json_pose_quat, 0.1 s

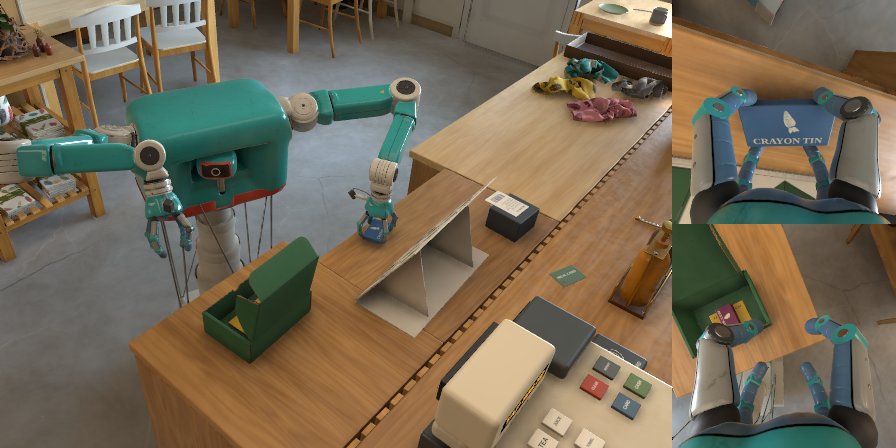R 429 -230 1053, 50 -1 -87, -62 -70 -35, 63, tips 0 -38 123, 38 0 123, 0 38 123, -38 0 123. L 345 391 826, 0 1 -100, -99 13 0, 79, tips 0 49 123, 46 0 123, 0 -44 123, -43 0 123. Base. Camera 1486 -434 1973, -67 40 -63, 47 88 5
{"right": {"position": [0.429, -0.230, 1.053], "rotation": [0.095, -0.890, 0.376, -0.239], "gripper": 0.063, "thumb": [0.000, -0.038, 0.123], "index": [0.038, 0.000, 0.123], "middle": [0.000, 0.038, 0.123], "ring": [-0.038, 0.000, 0.123]}, "left": {"position": [0.345, 0.391, 0.826], "rotation": [0.002, -0.659, 0.752, 0.003], "gripper": 0.079, "thumb": [0.000, 0.049, 0.123], "index": [0.046, 0.000, 0.123], "middle": [0.000, -0.044, 0.123], "ring": [-0.043, 0.000, 0.123]}, "base": [0.000, 0.000, 0.000]}

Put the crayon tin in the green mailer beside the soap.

{"right": {"position": [0.429, -0.230, 1.054], "index": [0.039, 0.000, 0.123]}, "left": {"position": [0.349, 0.376, 0.868], "rotation": [0.002, -0.657, 0.754, 0.002], "gripper": 0.065, "thumb": [0.000, 0.045, 0.123], "index": [0.033, 0.000, 0.122], "middle": [0.000, -0.033, 0.122], "ring": [-0.035, 0.000, 0.122]}}
